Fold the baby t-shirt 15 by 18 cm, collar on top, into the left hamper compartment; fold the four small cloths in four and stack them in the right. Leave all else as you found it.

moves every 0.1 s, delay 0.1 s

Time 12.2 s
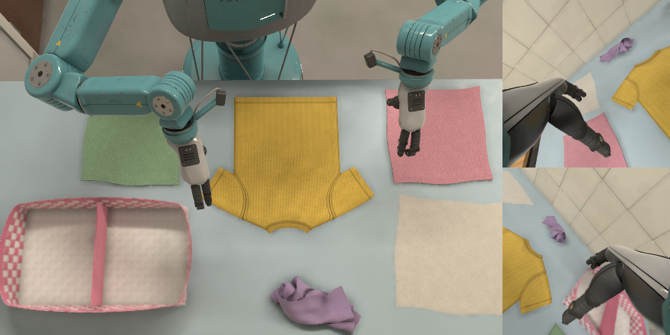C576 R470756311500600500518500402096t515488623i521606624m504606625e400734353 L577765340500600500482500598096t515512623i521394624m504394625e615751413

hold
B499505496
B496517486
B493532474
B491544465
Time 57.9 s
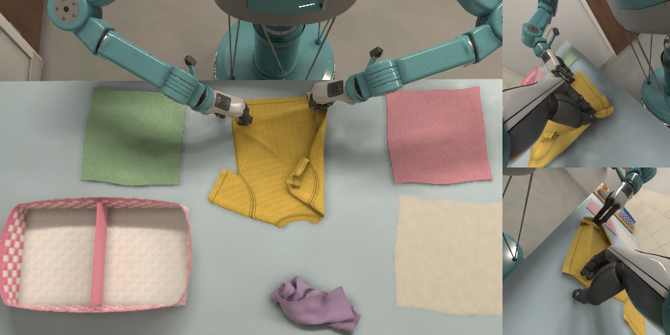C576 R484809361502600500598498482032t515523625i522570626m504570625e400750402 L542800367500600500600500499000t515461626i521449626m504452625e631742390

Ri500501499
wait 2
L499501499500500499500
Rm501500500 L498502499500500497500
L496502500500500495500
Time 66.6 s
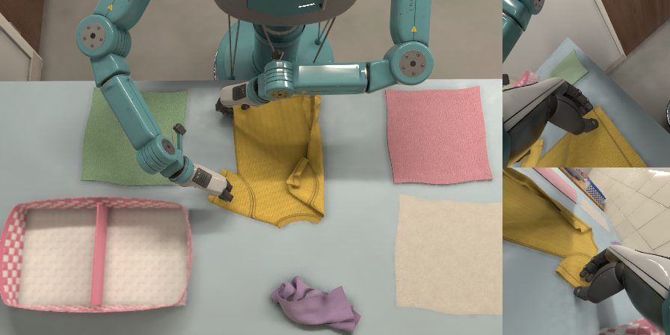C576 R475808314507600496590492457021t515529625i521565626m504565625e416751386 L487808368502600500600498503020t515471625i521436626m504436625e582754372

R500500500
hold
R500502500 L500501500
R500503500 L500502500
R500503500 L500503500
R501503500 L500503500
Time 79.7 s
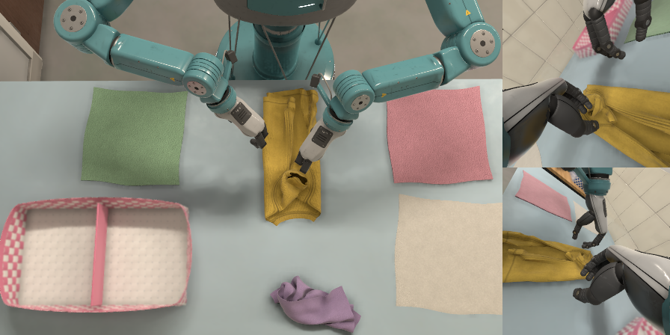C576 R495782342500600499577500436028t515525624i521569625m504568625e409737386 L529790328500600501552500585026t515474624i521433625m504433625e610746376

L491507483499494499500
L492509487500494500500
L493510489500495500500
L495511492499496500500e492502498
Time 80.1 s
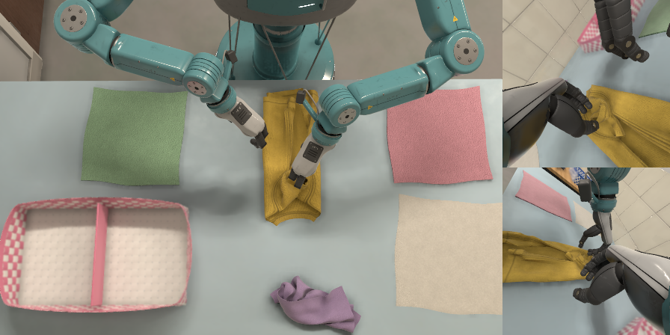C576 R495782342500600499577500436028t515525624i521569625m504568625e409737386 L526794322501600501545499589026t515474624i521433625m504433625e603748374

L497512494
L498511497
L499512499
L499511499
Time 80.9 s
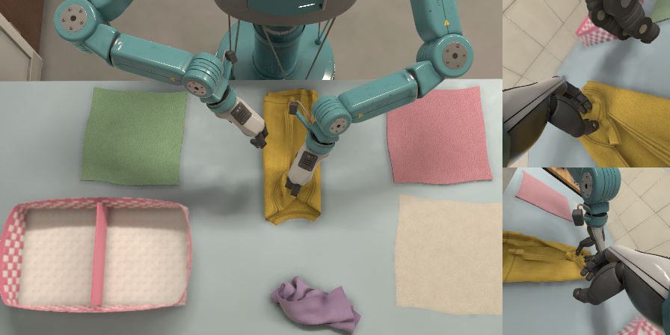C576 R495782342500600499577500436028t515525624i521569625m504568625e409737386 L525803320500600500542500591026t515474624i521433625m504433625e601752375

L500504500
L500502500
L500501500
hold
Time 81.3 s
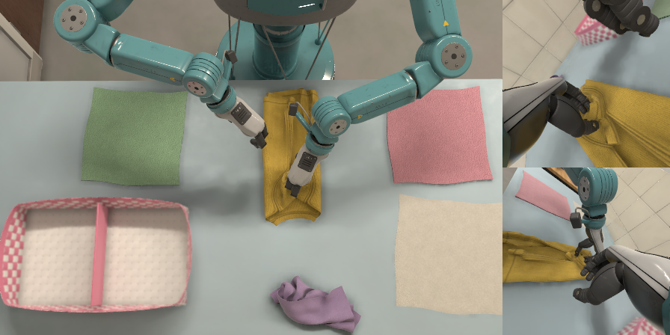C576 R495782342500600499577500436028t515525624i521569625m504568625e409737386 L525804320500600500543500590026t515474624i521433625m504433625e601752375

hold
Lt500497500i500502500m500503500
Lt500495500i500505500m500505500
Lt500495500
Lt500495500i500505500m500505500
Lt500496500i500505500m500505500
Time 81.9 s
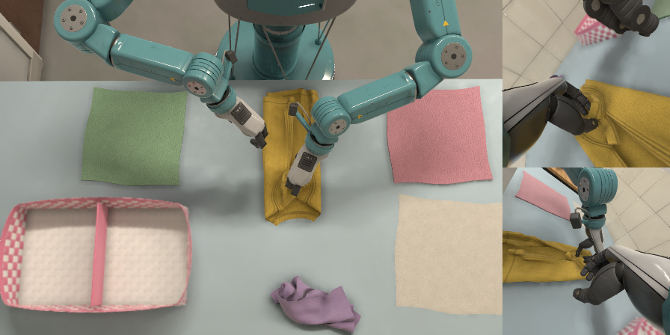C576 R495782342500600499577500436028t515525624i521569625m504568625e409737386 L525804320500600500543500590017t515469624i521437625m504437625e601753375

Lt500496500i500505500m500505500
Lt500496500i500505500m500505500
Lt500496500i500505500m500505500
Lt500495500i500505500m500505500
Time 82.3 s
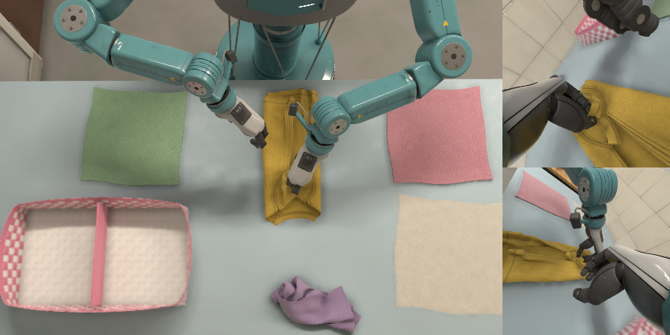C576 R495782342500600499577500436028t515525624i521569625m504568625e409737386 L525804320500600500543500590006t515465624i521443626m505444625e601753375

Lt500495500i500506500m500505500
Lt500495500i500506500m500505500
Lt500494500i500507499m500506500
Lt500492499
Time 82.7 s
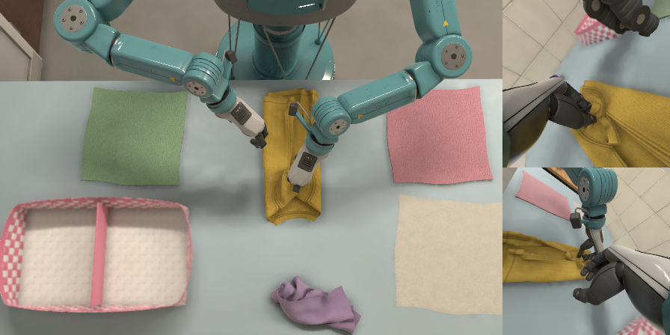C576 R495782342500600499577500436028t515525624i521569625m504568625e409737386 L525804320500600500543500590000t515462626i522448626m504449627e601753375

Lt501490497i499508497m500503498
Lt502477491i497516493m500507495
Lt504467484i496523489m501511493
Lt505464483i498525488m501512493
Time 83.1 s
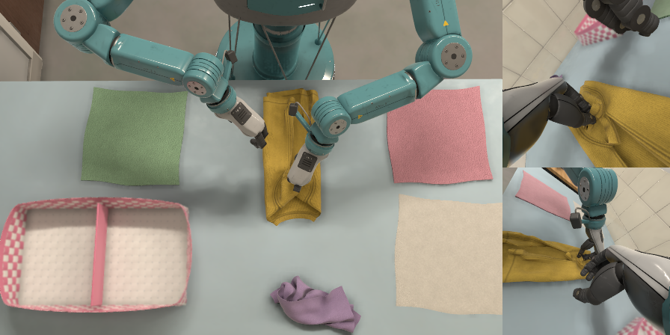C576 R495782342500600499577500436028t515525624i521569625m504568625e409737386 L525804320500600500543500590000t513462625i518448626m505450626e601753375

hold
hold
hold
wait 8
L501499500499502501500
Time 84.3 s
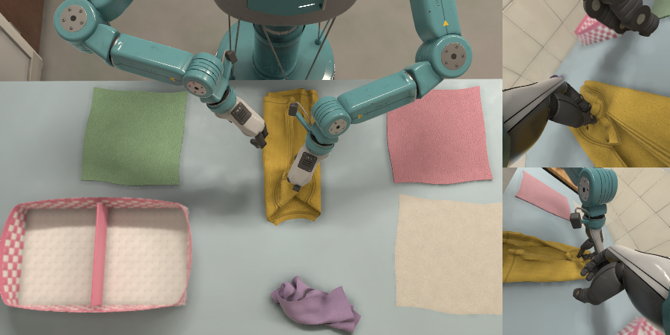C576 R495782342500600499577500436028t515525624i521569625m504568625e409737386 L525804320500600500543500590000t515462626i522449626m505451625e601753375

L502498500498504501500
L504497500497507502500
L504496501496510503500
L505496501494511504500
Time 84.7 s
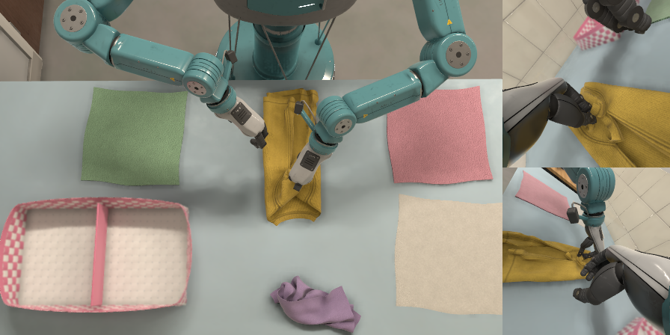C576 R495782342500600499577500436028t515525624i521569625m504568625e409737386 L526803320497600496551505586000t515462626i522449626m505451625e605752376

L506495501494512504500
L507496500494513505500
L507498500494513505500
L507501501494512506500
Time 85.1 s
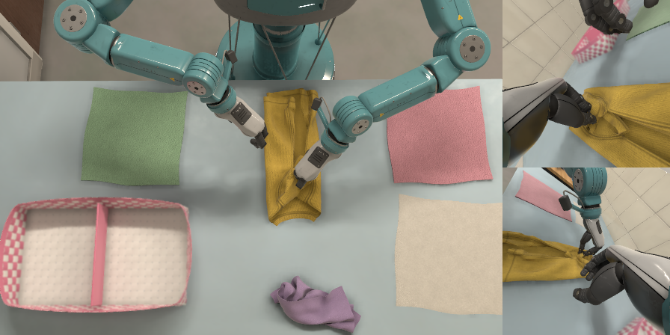C576 R495782342500600499577500436028t515525624i521569625m504568625e409737386 L528801320489599488565516574000t515462626i522449626m505451625e613752380

L506502501495512506500
L506503501495514507500e514492505
L507503500494515509500e514488504
L508503500494513509500e511490503
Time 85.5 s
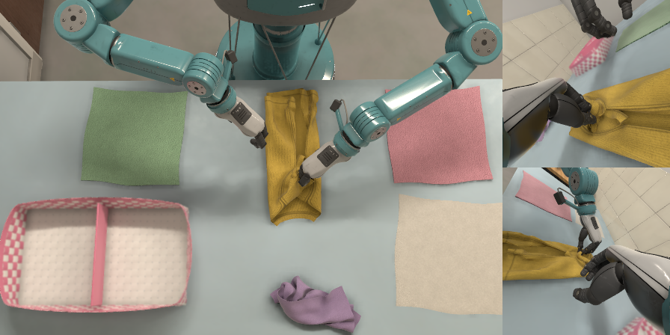C576 R495782342500600499577500436028t515525624i521569625m504568625e409737386 L530802321476595483576530558000t515462626i522449626m505451625e619749382

L507503499495511508500e507498504
L506504499496511507500e503513508
L506504499496512508500
L506504500495513509500
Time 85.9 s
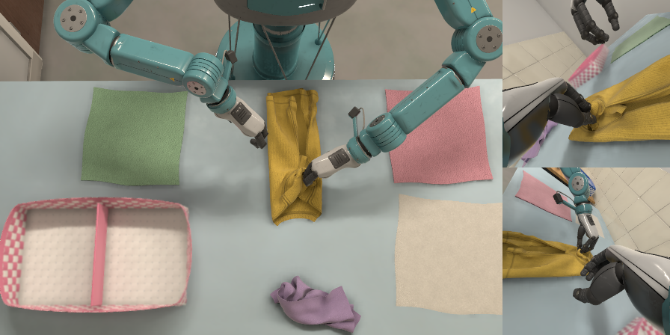C576 R495782342500600499577500436028t515525624i521569625m504568625e409737386 L533804320462591482580542542000t515462626i522449626m505451625e620754386

L505504500495512509500
L504504501495510508500
L503503500496507506500
L502501500498505503500
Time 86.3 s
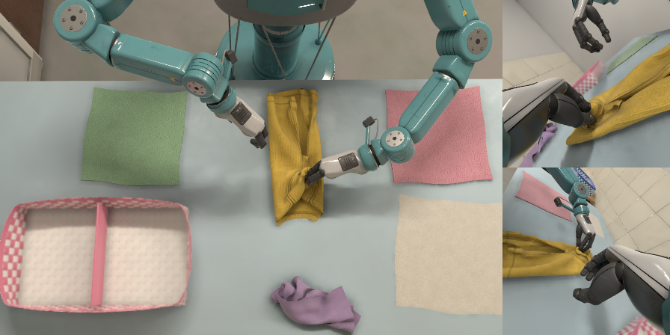C576 R495782342500600499577500436028t515525624i521569625m504568625e409737386 L534805320449584483580554528000t515462626i522449626m505451625e617765391

L501500500499503501500
hold
hold
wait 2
R499500501500501500500 L498498500501499499500
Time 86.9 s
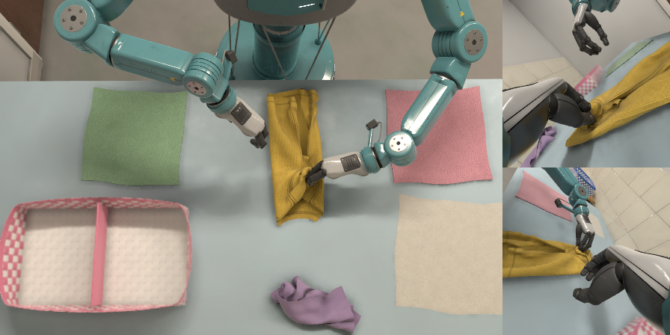C576 R495782342500600499577500436028t515525624i521569625m504568625e409737386 L534805320448584484580555525000t515462626i522449626m505451625e616765390

R498501502 L496496500501499497500
R496501503501502500500 L493491500502498494500
R494501505501503500500 L489488499503498492500
R493501507500504500500 L486486499503498490500
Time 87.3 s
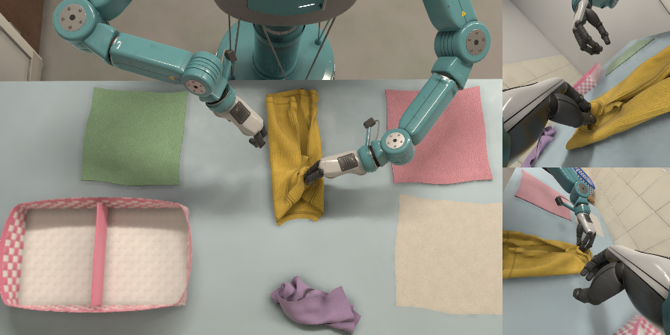C576 R494782343500600500575500434028t515525624i521569625m504568625e408737387 L532802320453587485582549528000t515462626i522449626m505451625e617760387

R491502508500505500500 L485487499504497489500
R490502508500505500500 L485488499504497489500
R490501509500505500500 L484490500504497490500
R489502509500506500500 L483492500504497490500
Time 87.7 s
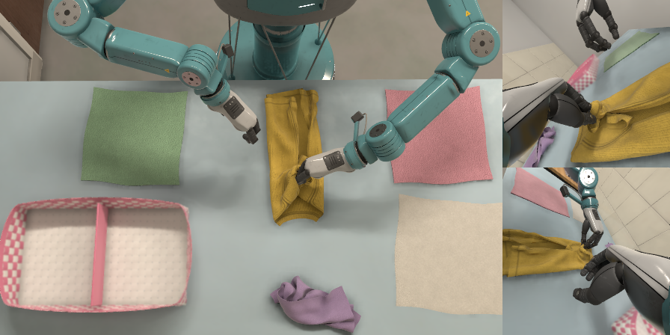C576 R490783347500600500570500429028t515525624i521569625m504568625e404738391 L526797320468594488588534534000t515462626i522449626m505451625e614748379

R488502510500506500500 L482494499505497489500
R489502510500506500500 L478496498506496488500
R489502509500506500500 L476496498506496488500e468478481
R490502509501505500500 L475496498506496487500
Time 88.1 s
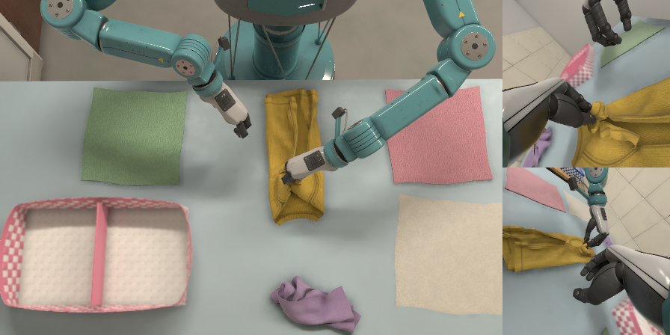C576 R485783351500600500564500423028t515525624i521569625m504568625e400738396 L518795320485599494590517540000t515462626i522449626m505451625e603739371

R490502508501505500500 L476496498505496487500
R492501507500504500500e494496507 L478497499505497489500
R494501505500503500500 L481497499504497491500
R496501504500502500500 L486498499503498493500
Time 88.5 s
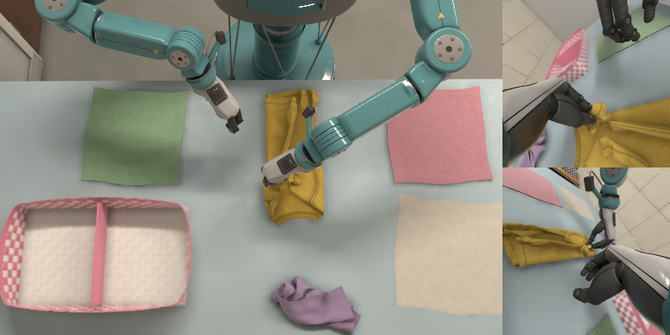C576 R481784354500600500559500419028t515525624i521569625m504568625e398737399 L509794319502600502589497545000t515462626i522449626m505451625e588733367

R497501503500502500500 L490499499502499495500
L495500500
hold
R500500500
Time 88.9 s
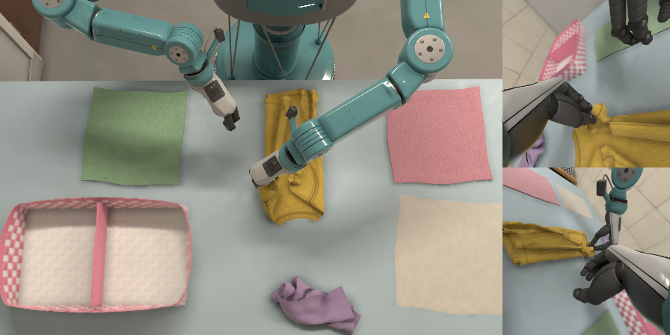C576 R480784355500600500557500418028t515525624i521569625m504568625e397737400 L506794319508600504588491547000t515462626i522449626m505451625e583732366

hold
hold
L499498500
L499496499
L497493499
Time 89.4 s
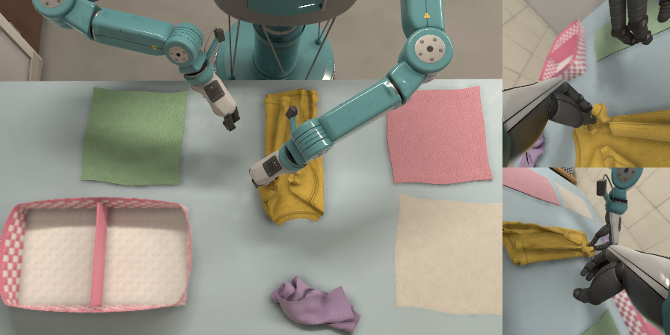C576 R480784355500600500557500418028t515525624i521569625m504568625e397737400 L506793319508600504588491547000t515462626i522449626m505451625e583732366

L496491499
L496489499
L496488498
L496488498
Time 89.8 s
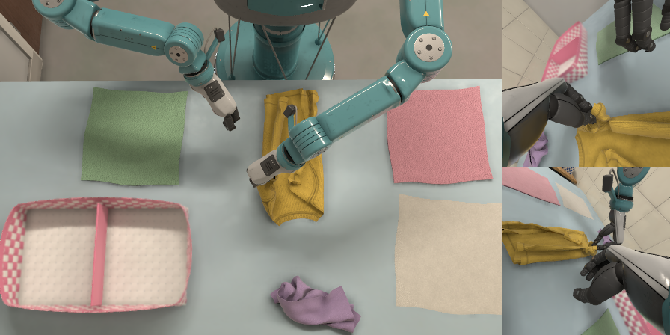C576 R480784355500600500557500418028t515525624i521569625m504568625e397737400 L505790319508600504588491546000t515462626i522449626m505451625e582730366

L496490499
L497492500
L498495499
L499497499
